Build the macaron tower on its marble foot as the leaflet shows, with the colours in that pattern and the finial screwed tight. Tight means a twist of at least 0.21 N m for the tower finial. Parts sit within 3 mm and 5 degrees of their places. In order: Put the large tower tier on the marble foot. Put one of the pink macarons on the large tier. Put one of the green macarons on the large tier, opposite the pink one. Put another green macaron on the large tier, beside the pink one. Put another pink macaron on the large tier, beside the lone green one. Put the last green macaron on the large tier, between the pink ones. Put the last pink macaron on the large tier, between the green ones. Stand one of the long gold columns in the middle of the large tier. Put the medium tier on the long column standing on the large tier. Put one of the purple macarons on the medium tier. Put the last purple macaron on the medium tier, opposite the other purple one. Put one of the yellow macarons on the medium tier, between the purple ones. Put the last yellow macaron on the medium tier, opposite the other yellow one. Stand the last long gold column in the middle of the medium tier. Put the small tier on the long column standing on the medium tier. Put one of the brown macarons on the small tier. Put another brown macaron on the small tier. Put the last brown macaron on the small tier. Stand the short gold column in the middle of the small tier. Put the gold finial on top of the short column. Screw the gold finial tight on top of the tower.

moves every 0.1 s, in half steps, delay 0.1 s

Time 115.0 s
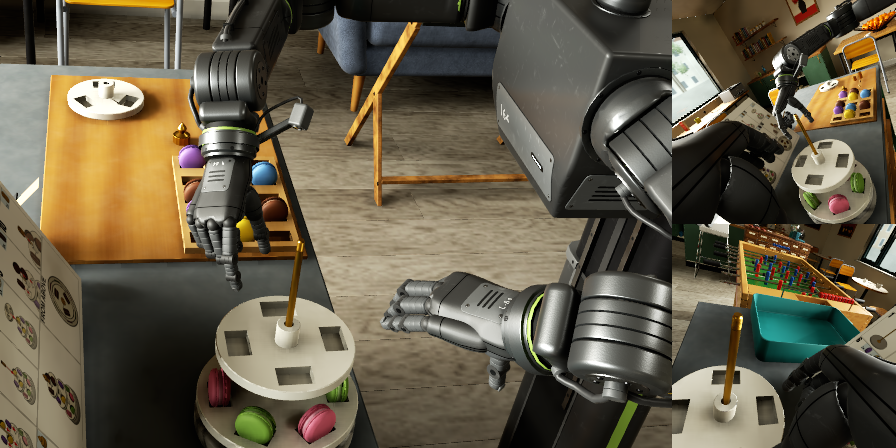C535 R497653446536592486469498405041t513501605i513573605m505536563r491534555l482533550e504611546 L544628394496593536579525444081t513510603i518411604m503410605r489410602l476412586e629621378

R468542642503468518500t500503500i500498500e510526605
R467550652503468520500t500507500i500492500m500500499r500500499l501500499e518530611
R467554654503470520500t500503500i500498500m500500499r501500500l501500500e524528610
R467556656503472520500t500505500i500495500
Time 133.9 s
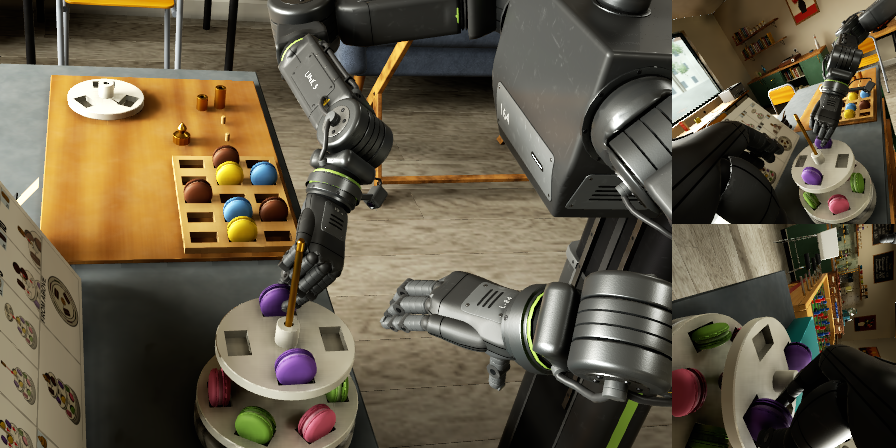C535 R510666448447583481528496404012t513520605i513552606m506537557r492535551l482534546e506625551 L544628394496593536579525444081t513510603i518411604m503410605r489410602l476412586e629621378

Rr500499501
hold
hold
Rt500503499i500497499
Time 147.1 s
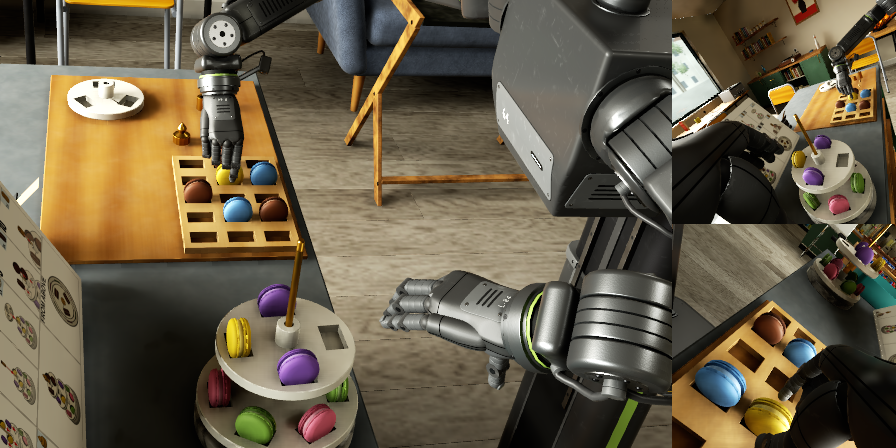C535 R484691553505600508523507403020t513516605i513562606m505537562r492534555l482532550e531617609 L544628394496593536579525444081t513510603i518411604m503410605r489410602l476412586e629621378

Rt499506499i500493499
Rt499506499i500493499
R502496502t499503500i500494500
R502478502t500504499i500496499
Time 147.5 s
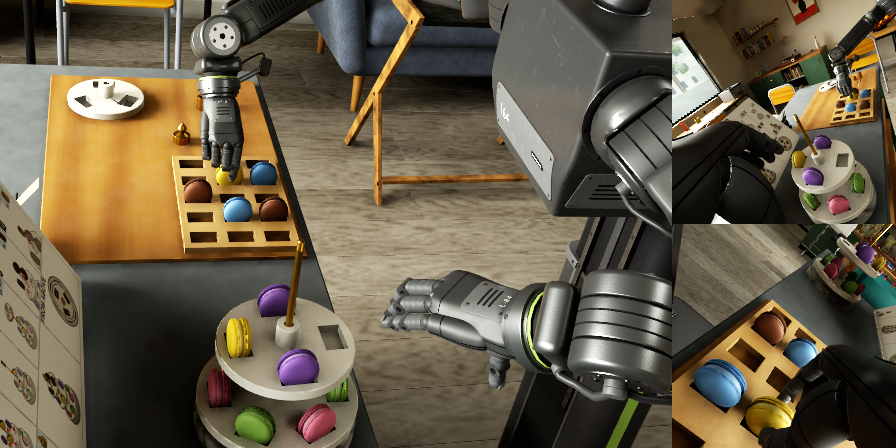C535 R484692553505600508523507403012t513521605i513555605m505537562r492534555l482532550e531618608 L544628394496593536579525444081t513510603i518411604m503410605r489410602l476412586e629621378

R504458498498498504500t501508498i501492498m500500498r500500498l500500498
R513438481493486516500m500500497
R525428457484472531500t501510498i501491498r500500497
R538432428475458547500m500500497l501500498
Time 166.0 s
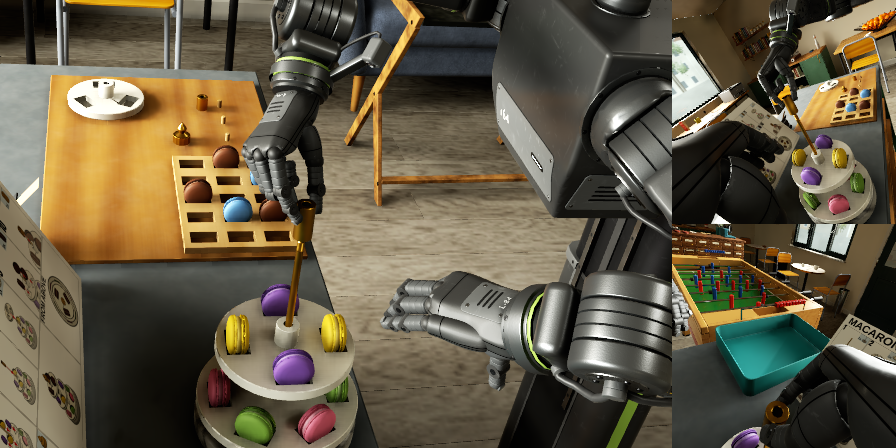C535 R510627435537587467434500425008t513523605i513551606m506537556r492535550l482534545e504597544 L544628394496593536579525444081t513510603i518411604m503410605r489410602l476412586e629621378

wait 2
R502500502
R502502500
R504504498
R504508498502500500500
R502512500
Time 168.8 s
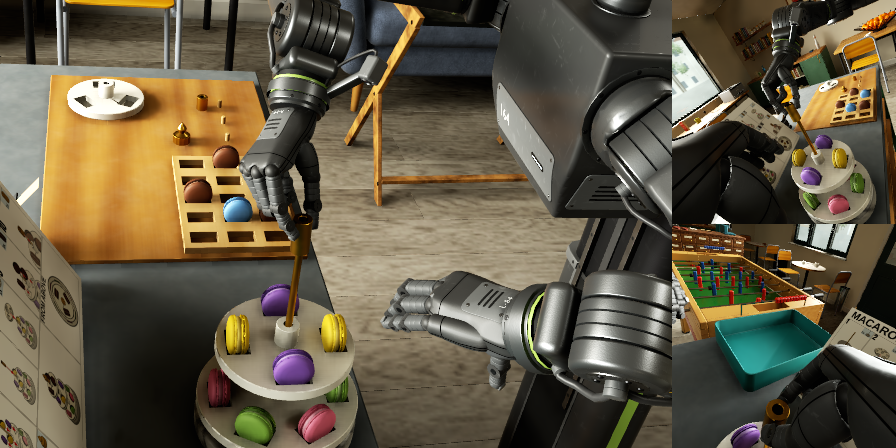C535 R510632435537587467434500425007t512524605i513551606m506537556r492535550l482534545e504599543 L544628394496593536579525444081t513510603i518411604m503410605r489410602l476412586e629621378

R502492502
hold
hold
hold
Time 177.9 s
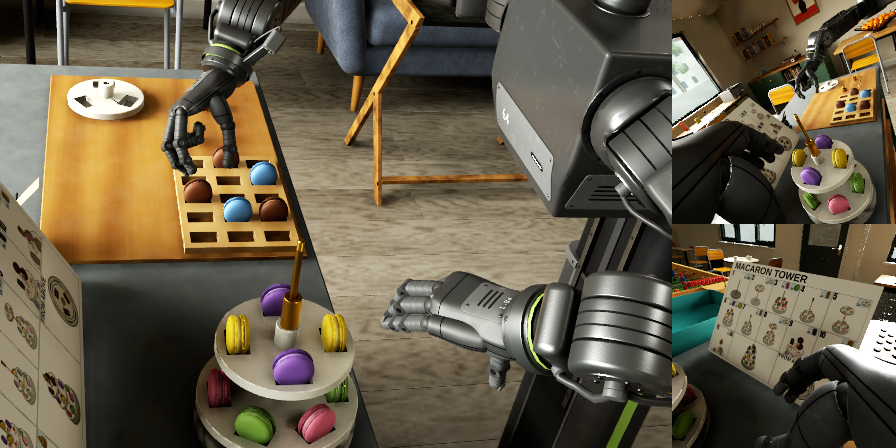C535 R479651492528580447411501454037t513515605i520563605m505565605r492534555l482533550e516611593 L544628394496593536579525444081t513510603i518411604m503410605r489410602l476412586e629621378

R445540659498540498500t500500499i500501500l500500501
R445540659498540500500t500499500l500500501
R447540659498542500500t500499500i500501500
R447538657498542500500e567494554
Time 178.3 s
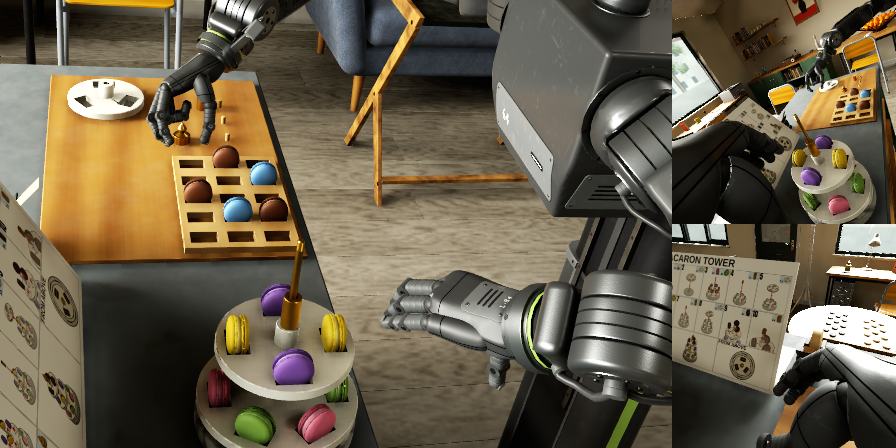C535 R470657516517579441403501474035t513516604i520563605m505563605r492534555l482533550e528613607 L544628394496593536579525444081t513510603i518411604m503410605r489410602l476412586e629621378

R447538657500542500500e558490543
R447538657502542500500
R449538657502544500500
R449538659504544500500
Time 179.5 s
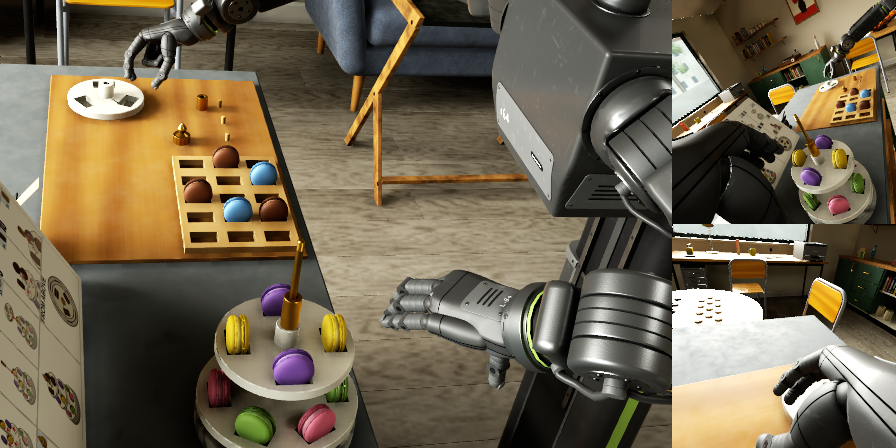C535 R442676592474582449411501546035t513516604i520563605m505563605r492534555l482533550e544614618 L544628394496593536579525444081t513510603i518411604m503410605r489410602l476412586e629621378

R442542627512550495500e444522461
R444542601510546495500
R452540563508538494500
R462536532506528496500
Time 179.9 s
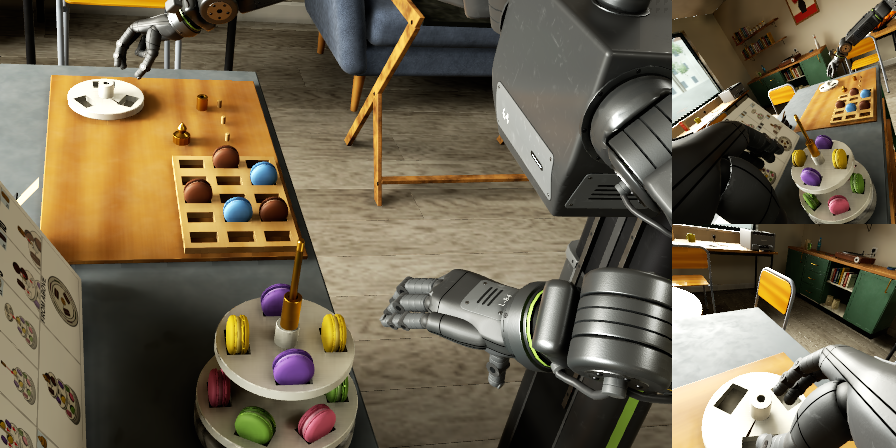C535 R433683612466585461426501567035t513516604i520563605m505563605r492534555l482533550e536617613 L544628394496593536579525444081t513510603i518411604m503410605r489410602l476412586e629621378

R475524509
hold
hold
hold
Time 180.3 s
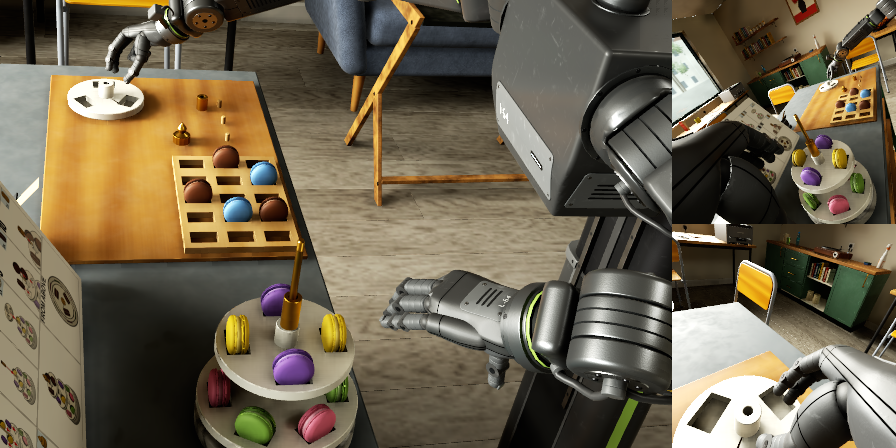C535 R429687614463587466432500573035t513516604i520563605m505563605r492534555l482533550e531620608 L544628394496593536579525444081t513510603i518411604m503410605r489410602l476412586e629621378

hold
hold
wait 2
R502498496
hold
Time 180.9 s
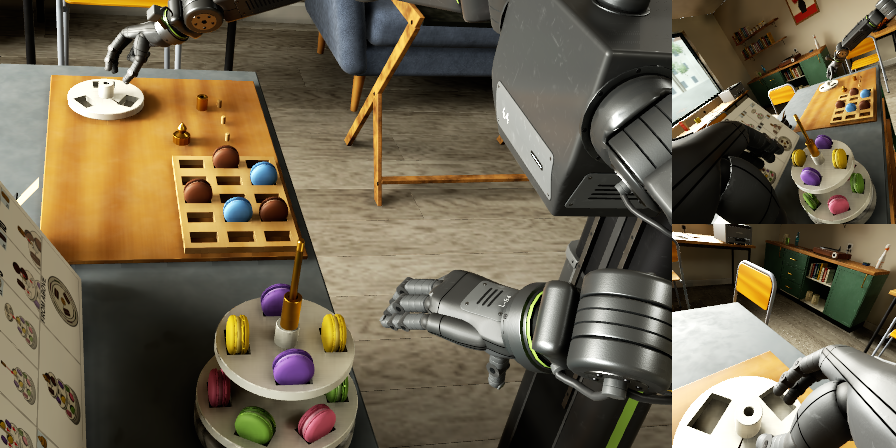C535 R428687614463587466432500574035t513516604i520563605m505563605r492534555l482533550e530621607 L544628394496593536579525444081t513510603i518411604m503410605r489410602l476412586e629621378

hold
hold
hold
R491510489
R481522481500502500500
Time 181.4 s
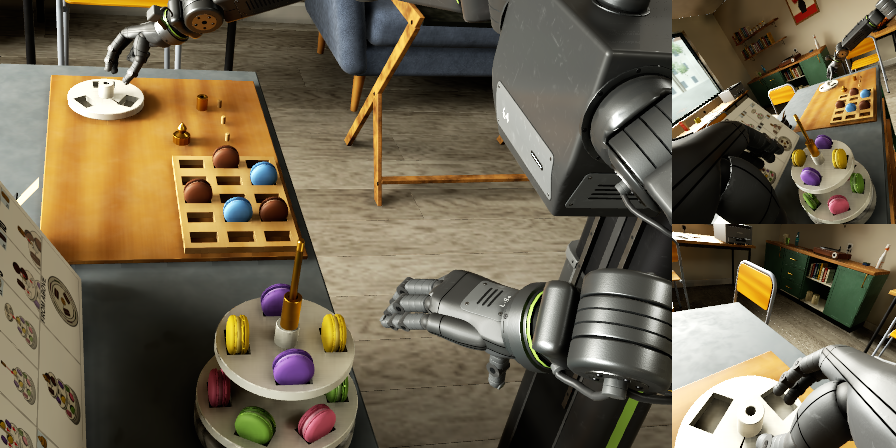C535 R428687614463587466432500574035t513516604i520563605m505563605r492534555l482533550e530620607 L544628394496593536579525444081t513510603i518411604m503410605r489410602l476412586e629621378

R475530475
R477528477
R485518485
hold
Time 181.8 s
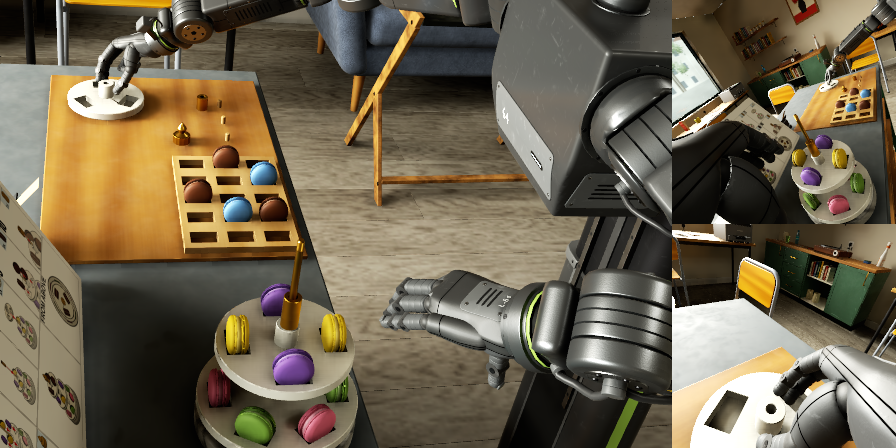C535 R425691610463587466433500574035t513516604i520563605m505563605r492534555l482533550e526624602 L543628394496593536579525444081t513510603i518411604m503410605r489410602l476412586e629621378

R498502498
R502500500
hold
hold
hold
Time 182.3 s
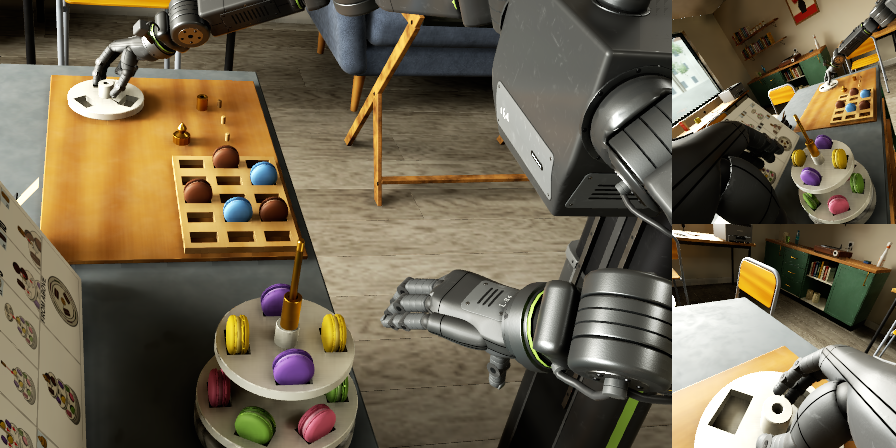C535 R424692609463587466433500574035t513516604i520563605m505563605r492534555l482533550e525625601 L544628394496593536579525444081t513510603i518411604m503410605r489410602l476412586e629621378

Rt500505500i500495500m500495500
hold
Ri500495500
Rt500504500i500494500m500495500
Rt500504500i500495500m500495500
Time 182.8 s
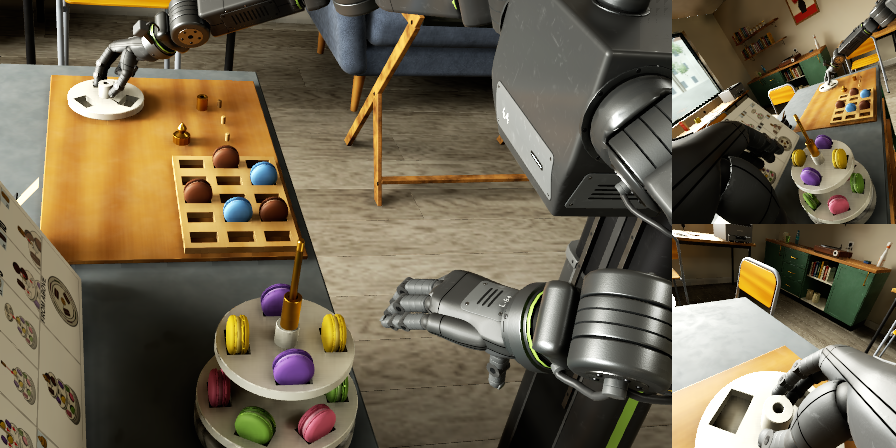C535 R424692609463587466433500574026t513520604i520559605m505559605r492534555l482533550e525625601 L544628394496593536579525444081t513510603i518411604m503410605r489410602l476412586e629621378

Rt500504500i500494500
Rt500501500i500498500m500499500
Rt500505499i499497499m500498499l500500499
Rt501510497i499495498m500496498r500500498l500500498
Rt501512497i499494498m500495498l501500498
R502488500r500500497l501500498
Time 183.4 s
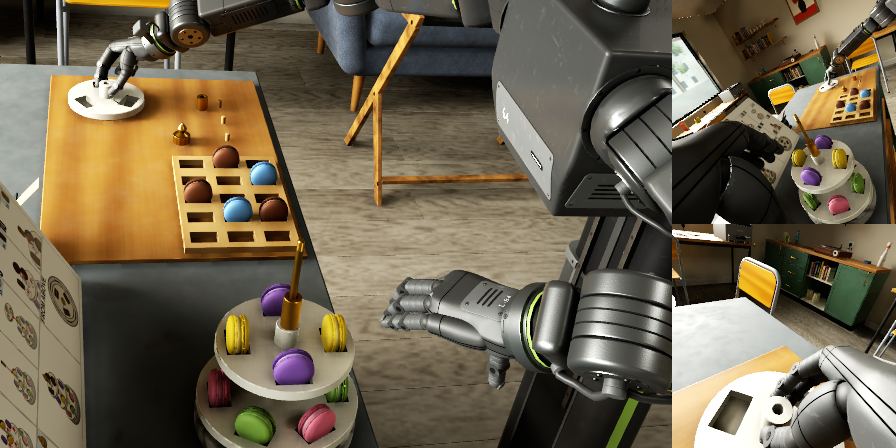C535 R424692609463587467433500574019t513523604i520554605m506555605r492534554l482533549e525625601 L544628394496593536579525444081t513510603i518411604m503410605r489410602l476412586e629621378

R502472500t501512497i499493498m499494498l501500498
R506446492500494502500r500500498
R515420477500482500500r500500498l500500498
R527404449500472500500
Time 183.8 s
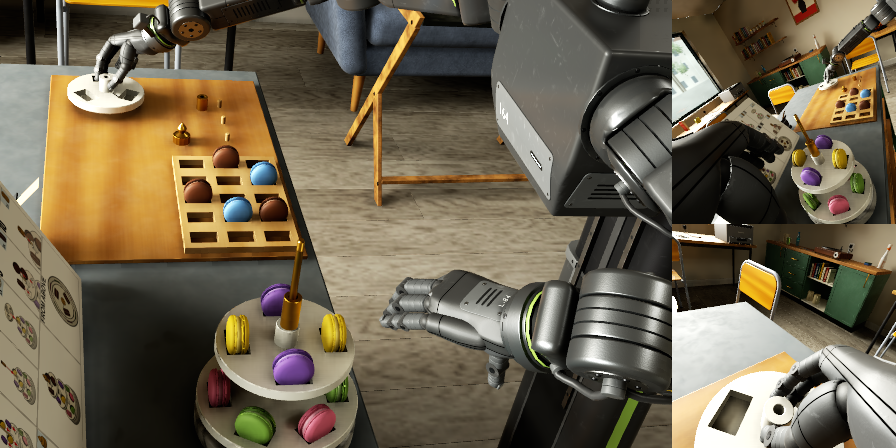C535 R424688609463587466432500573019t513523604i520554605m505555605r492533552l483533547e526623602 L543628394496593536579525444081t513510603i518411604m503410605r489410602l476412586e629621378

R539404422500464498500r500500498l500500498
R550412399500460498500e543452547
R557424385500460498500r500500498l500501498
R561434377498460498500
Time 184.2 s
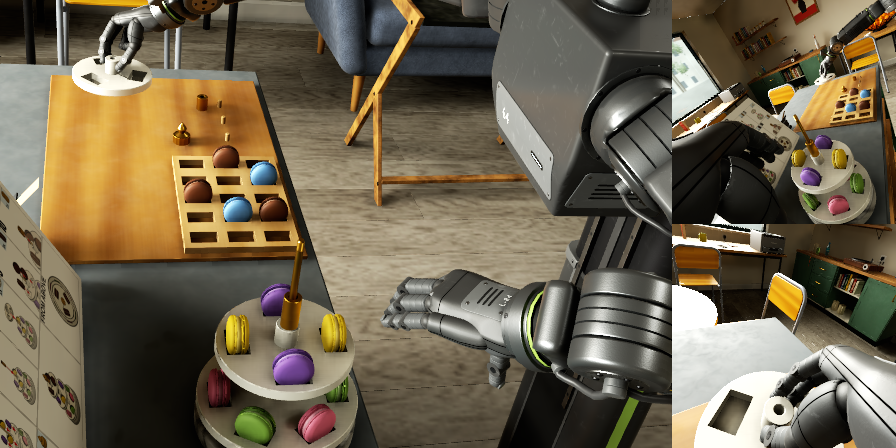C535 R430673597470587461420500560019t513523604i520554605m505555605r492533550l482533545e533615610 L544628394496593536579525444081t513510603i518411604m503410605r489410602l476412586e629621378

R563442375498462498500
R564446374498462498500
R564450372500462498500t501512497r500501499l500501499
R564452372500464498500
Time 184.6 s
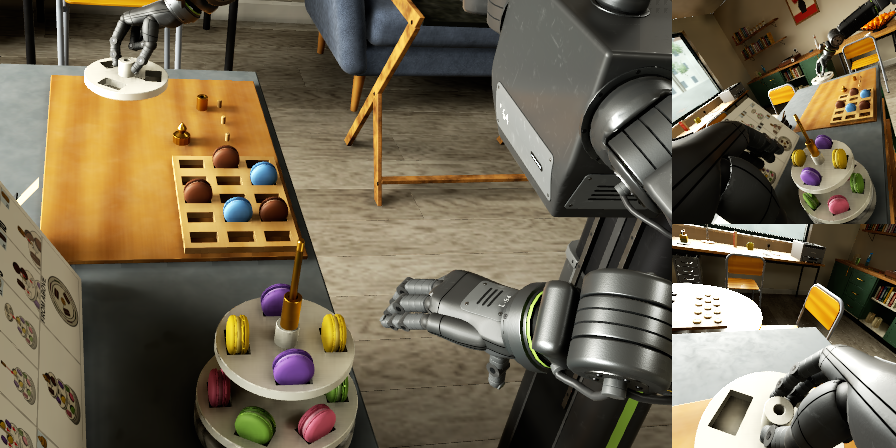C535 R439664577480587456409500542019t513523604i520554605m505555605r492533548l482534544e538611615 L544628394496593536579525444081t513510603i518411604m503410605r489410602l476412586e629621378

R564452370498466498500
R564454370498466496500e490486495
R564454370498466498500r499501500e484484491
R564454372500466498500
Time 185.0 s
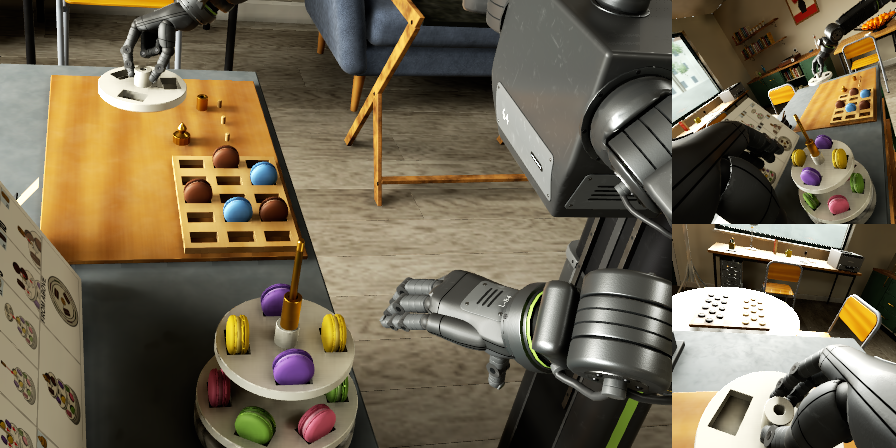C535 R449657557489587453403501525019t512523604i520553605m505555605r492534548l482535543e539610616 L544628394496593536579525444081t513510603i518411604m503410605r489410602l476412586e629621378

R566454372500468498500
R566454372500468498500
R566456370498470498500r500501499
R566456370498470500500
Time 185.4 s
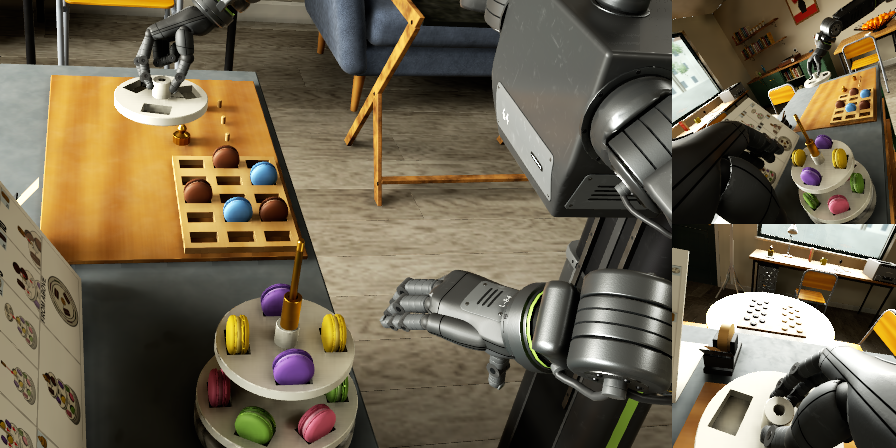C535 R460650536498588452400502508019t512523604i520553605m505555605r491535548l482535543e535608613 L544628394496593536579525444081t513510603i518411604m503410605r489410602l476412586e629621378

R566456372498470500500
R566454372500472500500e445484451
R564456374500472500500e441482444
R564454374500472500500e440480434
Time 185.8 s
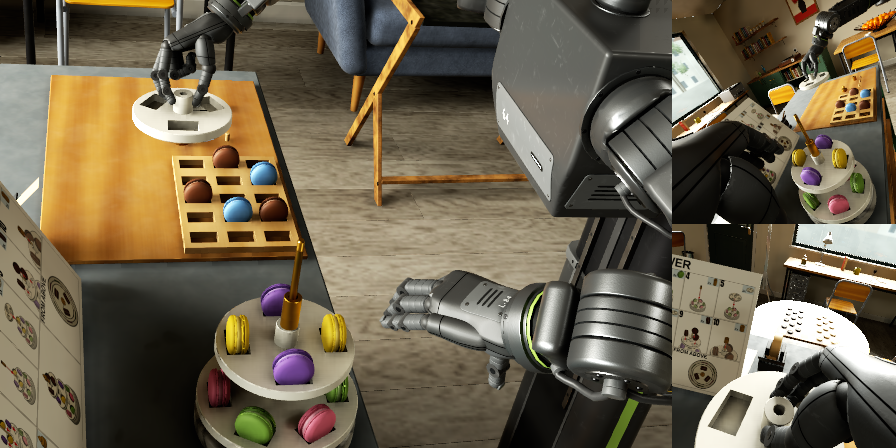C535 R470643515505588452400502492019t512523604i520553605m505555605r491536547l482535543e527607607 L544628394496593536579525444081t513510603i518411604m503410605r489410602l476412586e629621378

R566456374498472500500e440482426
R566454374498472500500e441476418
R566456374498474500500
R566456374498474500500
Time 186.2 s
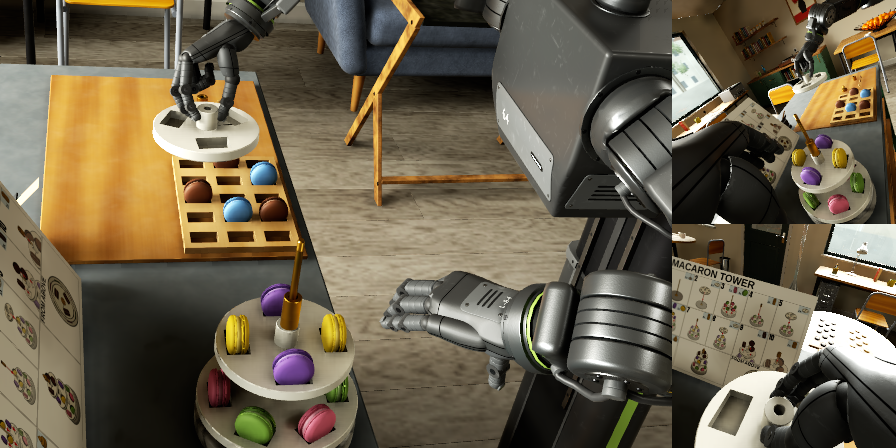C535 R480636494513588453403502477019t512523604i520553605m505555605r491536547l482535543e518603596 L544628394496593536579525444081t513510603i518411604m503410605r489410602l476412586e629621378

R566456374498474500500
R566456374498474502500
R566456374498474502500e460474389
R568458374498474502500e469470388
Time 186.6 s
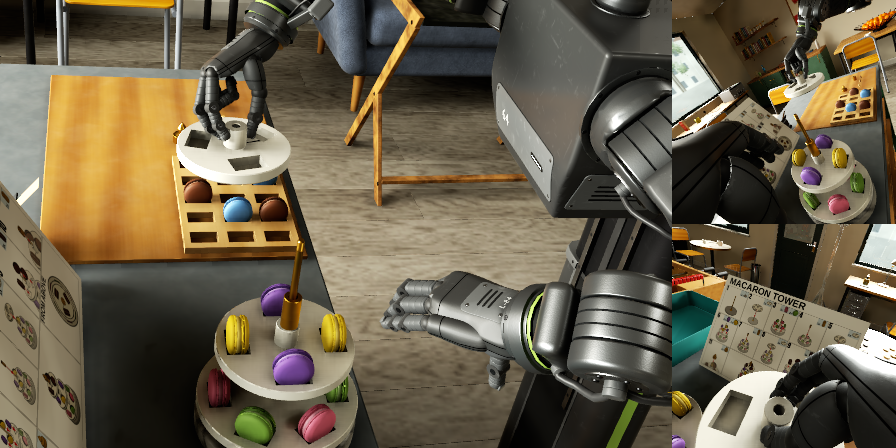C535 R490629474519587455407502464019t512523604i520553605m505555605r491536547l482535543e509600580 L544628394496593536579525444081t513510603i518411604m503410605r489410602l476412586e629621378

R567458376498474500500e475472382
R567462376496474500500e483476383
R565466376496474502500e489482381
R561480383496474502500e497488388
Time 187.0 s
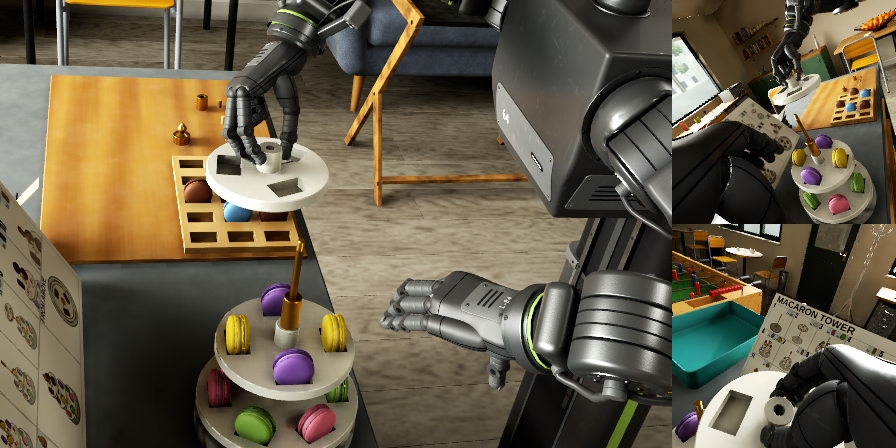C535 R501623453525587458413501451019t512523604i520553605m505555605r491536547l482535543e505595561 L544628394496593536579525444081t513510603i518411604m503410605r489410602l476412586e629621378

R556496397496476502500
R543512424496480500500
R527526455496486500500
R513528481
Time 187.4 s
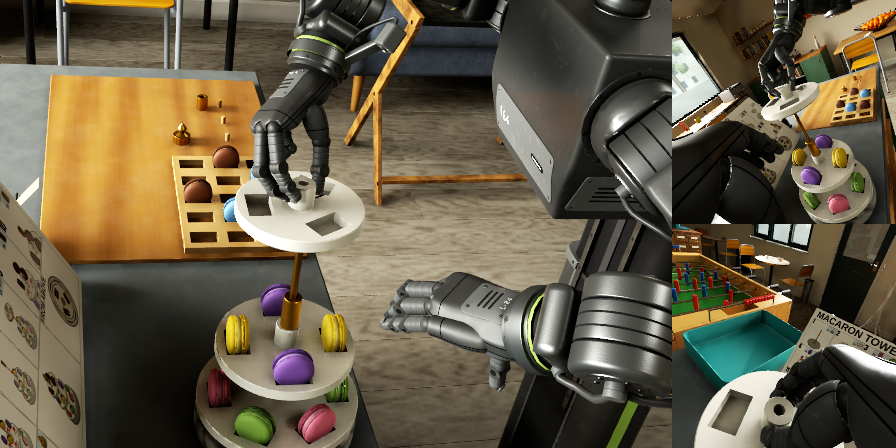C535 R509623437530587461420500440019t512523604i520553605m505555605r491536547l482535543e504594545 L544628394496593536579525444081t513510603i518411604m503410605r489410602l476412586e629621378

R504520496498496502500
R502508500
hold
hold
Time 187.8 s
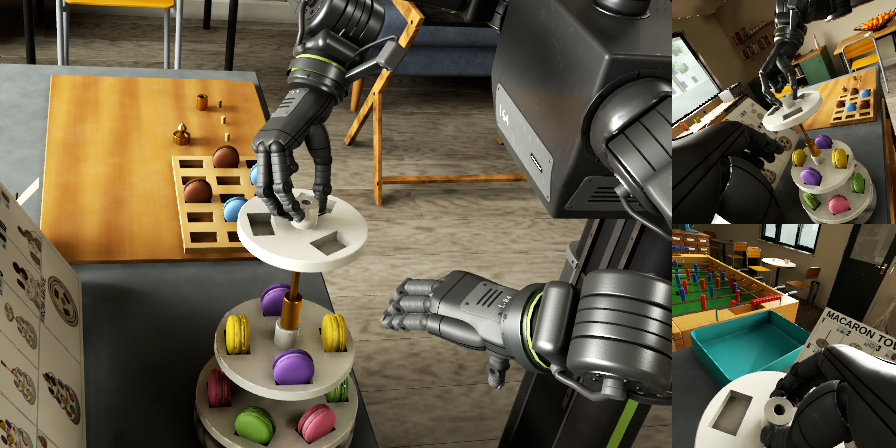C535 R510626435531587461422500438019t512523604i520553605m505555605r491536547l482535543e504597543 L544628394496593536579525444081t513510603i518411604m503410605r489410602l476412586e629621378

hold
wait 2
R502498506
R502498508
hold
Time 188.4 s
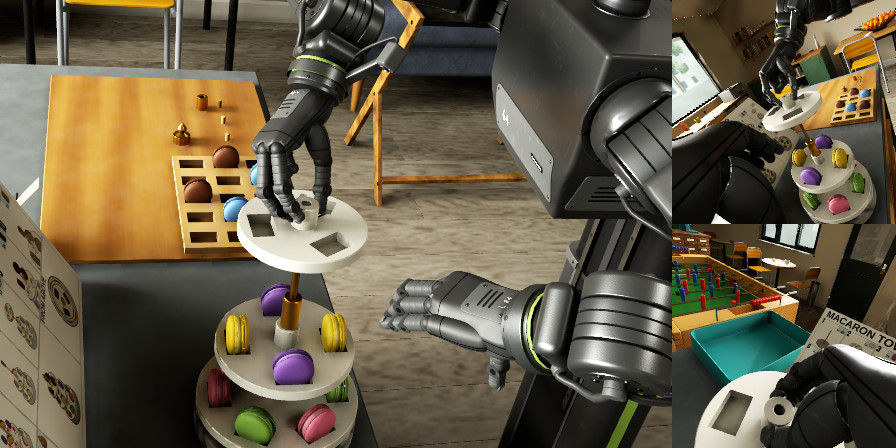C535 R510626435531587461422499438019t512523604i520553605m505555605r491536547l482535543e504597543 L544628394496593536579525444081t513510603i518411604m503410605r489410602l476412586e629621378

hold
hold
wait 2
R504502500504500500500m501495499
R504504498506500502500
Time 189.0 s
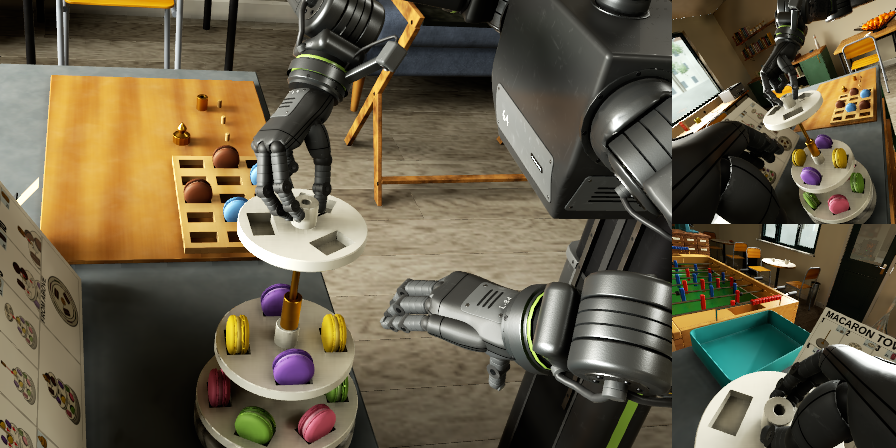C535 R510626436531587461422499438019t512523604i520553605m505555605r491536547l482535543e504597543 L544628394496593536579525444081t513510603i518411604m503410605r489410602l476412586e629621378

R504510498506500502500
R502512500
R502512502
R502514504
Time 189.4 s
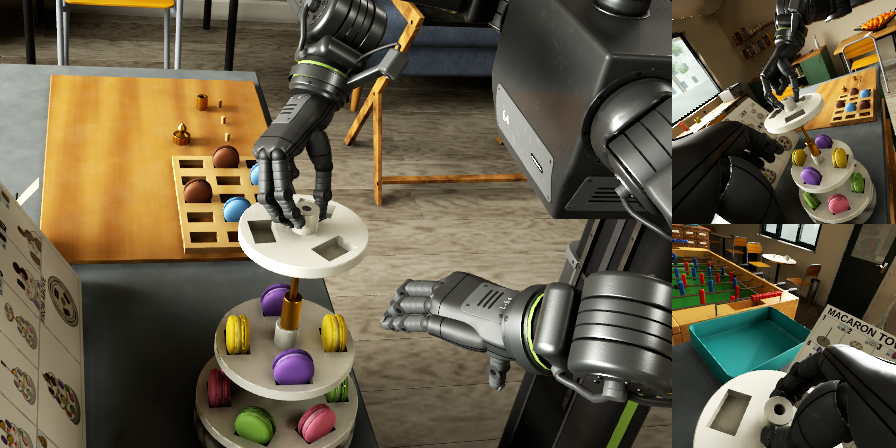C535 R510628435530588463422500438019t512523604i520554605m506555605r491536547l482535543e504597542 L544628394496593536579525444081t513510603i518411604m503410605r489410602l476412586e629621378

R502496504
hold
hold
hold
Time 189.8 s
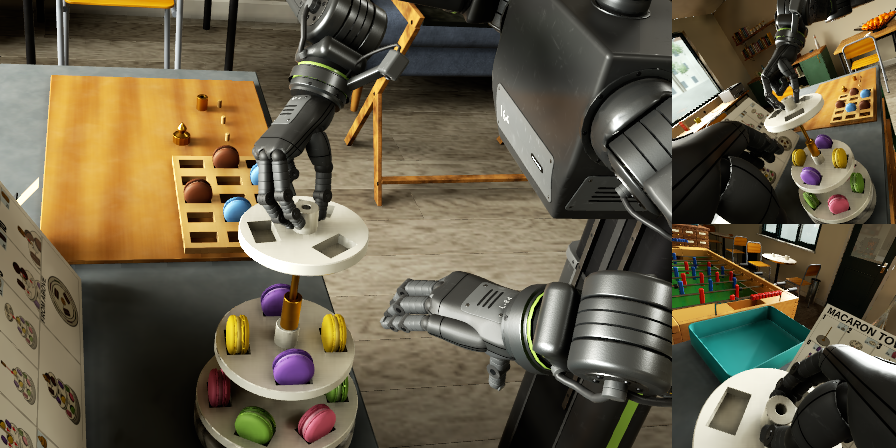C535 R510628435530588463422501438018t513523604i520553605m506555606r491536547l482535543e504597542 L544628394496593536579525444081t513510603i518411604m503410605r489410602l476412586e629621378

R502496502
hold
R502496502
R502490502
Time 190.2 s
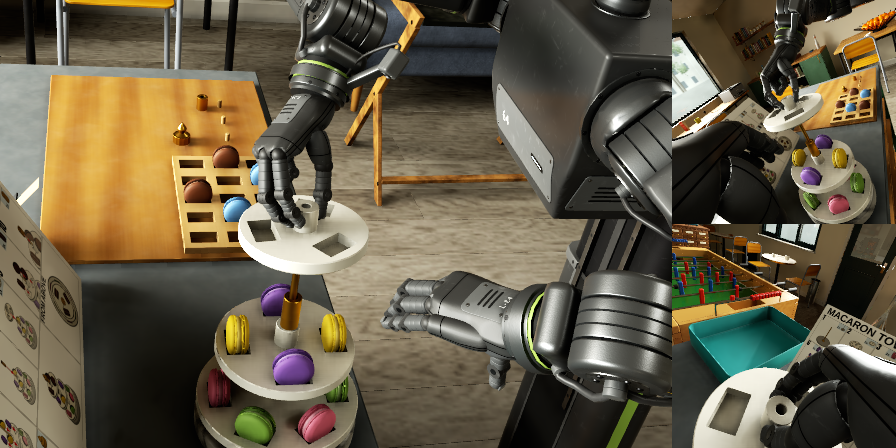C535 R510628435530588463422501438018t513523604i520553605m506555606r491536547l482535543e504597541 L544628394496593536579525444081t513510603i518411604m503410605r489410602l476412586e629621378

R502488504
R502488504
hold
hold
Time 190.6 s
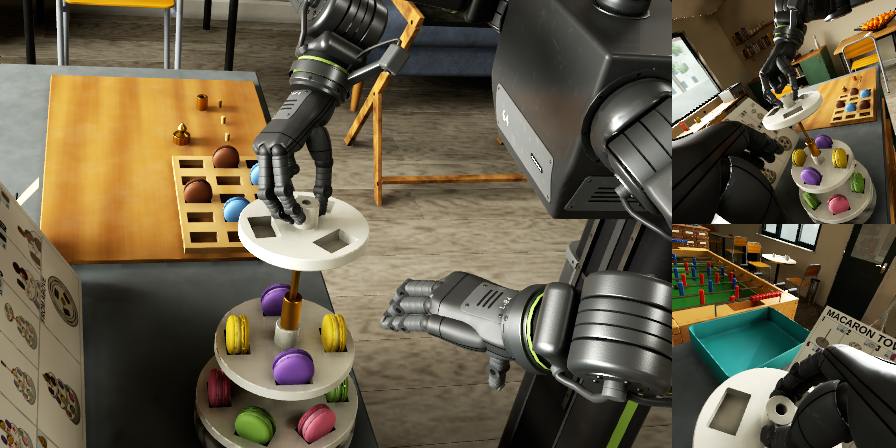C535 R510626435530588463422501438018t513523604i520553605m506555606r491536547l482535543e504596541 L544628394496593536579525444081t513510603i518411604m503410605r489410602l476412586e629621378

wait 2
R502498502504500502500
R502498500512500509500i499495499m499494498
R504498498515500511500
R504502498
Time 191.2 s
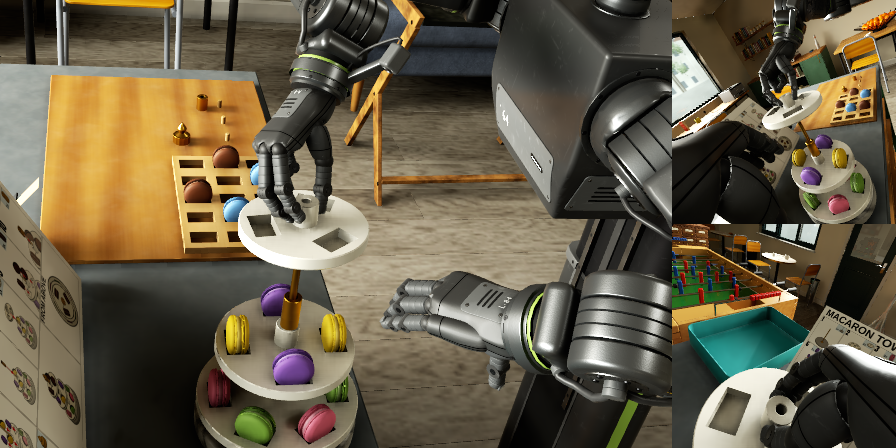C535 R510626435529589465422501438018t513523604i520553605m506555606r491536547l482535543e505595541 L544628394496593536579525444081t513510603i518411604m503410605r489410602l476412586e629621378

R504506500
R502508502
R502510504
R502512504
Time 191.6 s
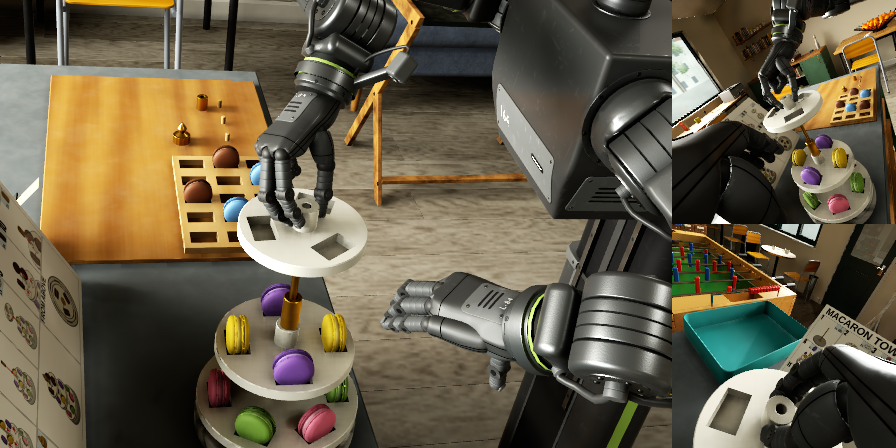C535 R510627435526592470422501438018t513523604i520553606m505555606r491536547l482535543e505594538 L544628394496593536579525444081t513510603i518411604m503410605r489410602l476412586e629621378

R502514504
R502514502
R502514502
R502514502
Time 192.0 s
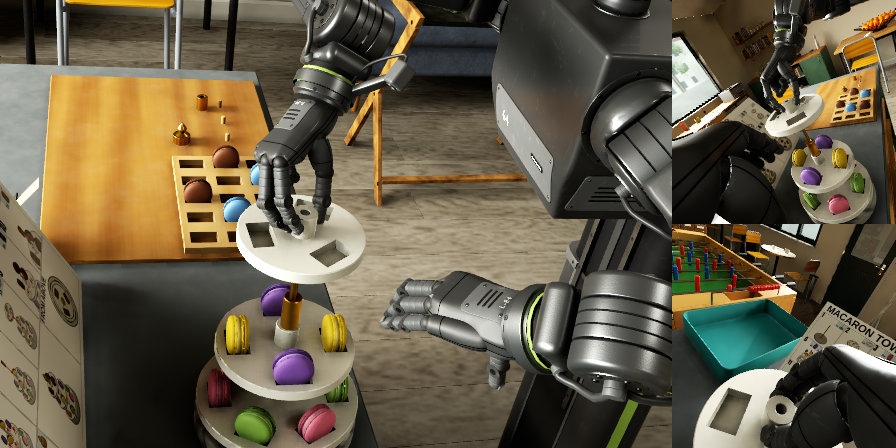C535 R510630435526592470422501438018t513523604i520553606m505555606r491536547l482535543e505595538 L544628394496593536579525444081t513510603i518411604m503410605r489410602l476412586e629621378

R502512504
R502508504
hold
hold
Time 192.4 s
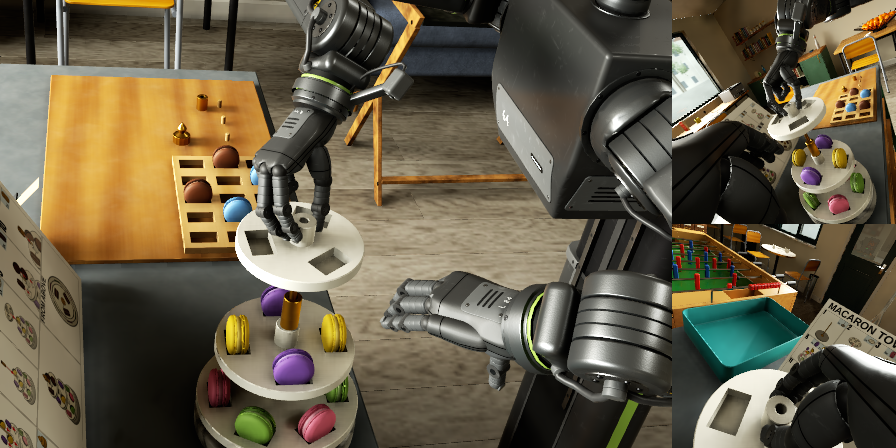C535 R510632435526592470422501438018t513523604i520553606m505555606r491536547l482535543e505596538 L544628394496593536579525444081t513510603i518411604m503410605r489410602l476412586e629621378

hold
R502514502500502500500
R502532502500506500500m500493497
R502550502500510500500e498522496
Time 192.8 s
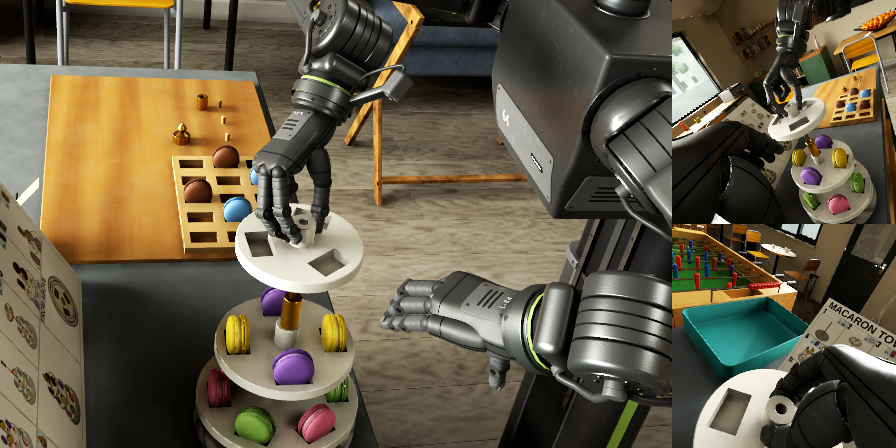C535 R510632435525592470422501438018t513523604i520553606m505555606r491536547l482535543e505597538 L544628394496593536579525444081t513510603i518411604m503410605r489410602l476412586e629621378

R504560504500510500500e498528494
R502560504500510500500e500524492
R502552502 Le496500498
R502538502
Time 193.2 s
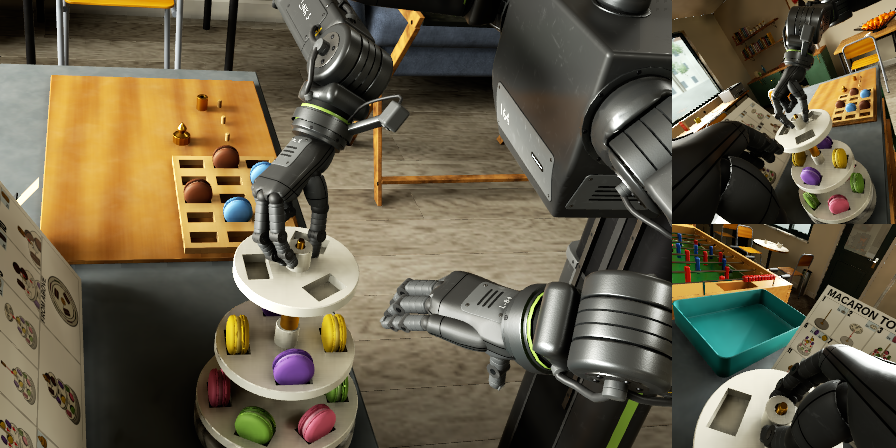C535 R510641435524592469419501442018t513523604i520553605m506555605r491536547l482535543e504600538 L544628394496593536579525444081t513510603i518411604m503410605r489410602l476412586e629621378

R502522502
hold
R502504502
hold
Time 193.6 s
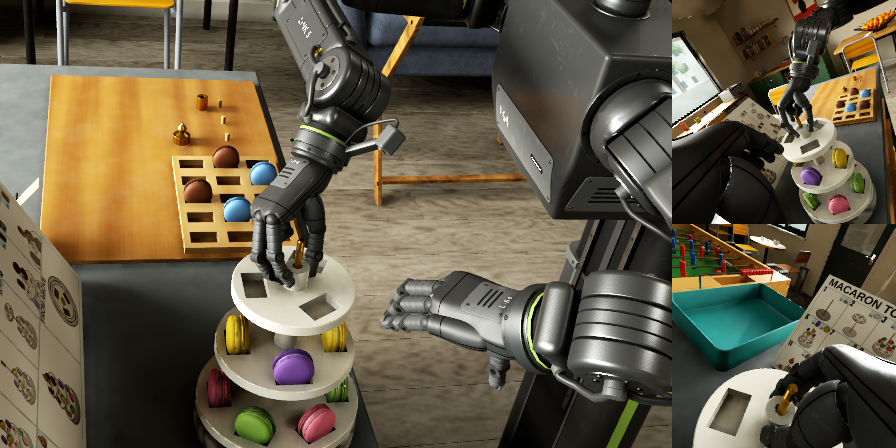C535 R510647435524592468418502443018t513523604i520553605m506555605r491536547l482535543e504602537 L544628394496593536579525444081t513510603i518411604m503410605r489410602l476412586e629621378

hold
hold
R502500502t500506499i500498500m500497499
Rt500501500i500499500m500499500
Rt500499500i500501500m500501500
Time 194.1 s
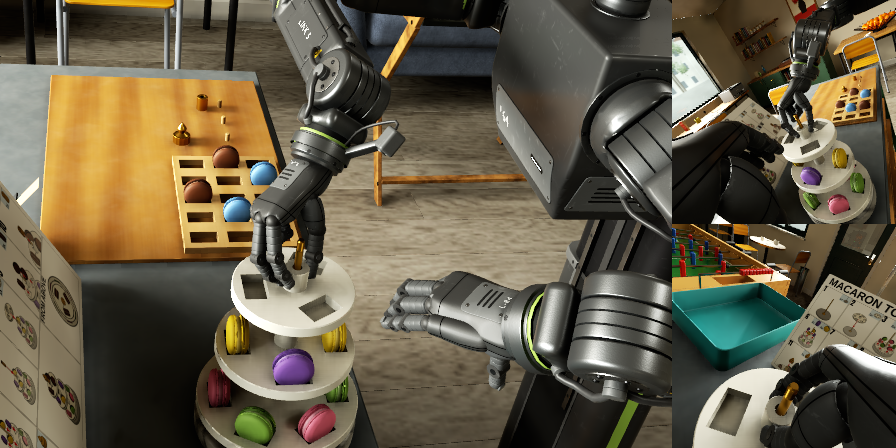C535 R510647435524592468418502443019t513523605i520553606m506555605r491536547l482535543e504603537 L544628394496593536579525444081t513510603i518411604m503410605r489410602l476412586e629621378

R502498504t500499500i500502500m500502500
R500496506t500498500i500503500m500503500
R497490510t500497500i500503500m500503500
R491478519t500492500i500510500m500508500r500500502l500500502
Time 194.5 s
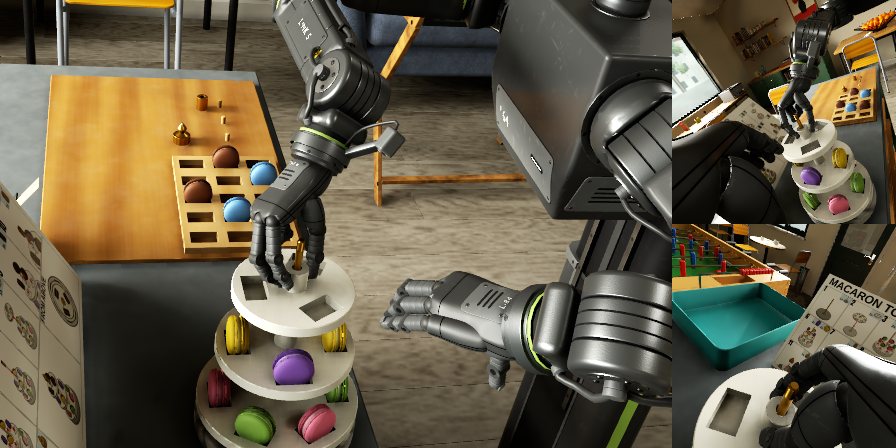C535 R510647435524592468418502443023t512521605i520555606m506557605r491536547l482535543e504603537 L544628394496593536579525444081t513510603i518411604m503410605r489410602l476412586e629621378

R482462529i500510500r500499503l500499503
R473448543m500506500r500499506l500498505
R467440548r500499505
R469446546l500500503
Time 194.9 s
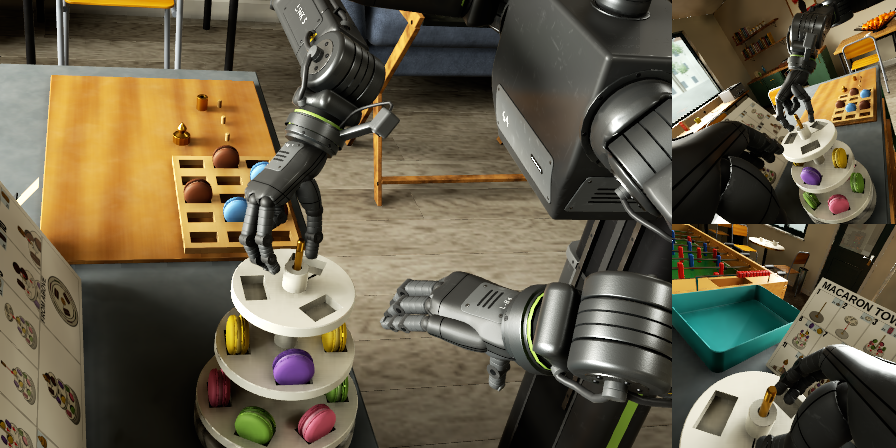C535 R508642439523592468418501443039t512514605i520565606m506565606r492535550l482534546e504600542 L544628394496593536579525444081t513510603i518411604m503410605r489410602l476412586e629621378

R478456535l501500501
R489474521r500500502l501500501
R495486512
Rl500500501
